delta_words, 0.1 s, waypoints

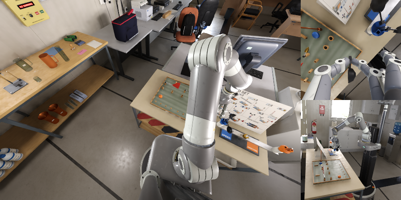R 484 693 383, -2 100 -2, 6 -2 -100, 3, tips 0 -16 175, 30 95 176, 0 11 178, -30 103 174. Base. Camera 925, 0 85 53, 100 0 0

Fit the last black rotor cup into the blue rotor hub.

R right 51 up 8 near 51 tipnear 1 cw 22 close 3t500518492i500501499m500472485r500505497 B500500500
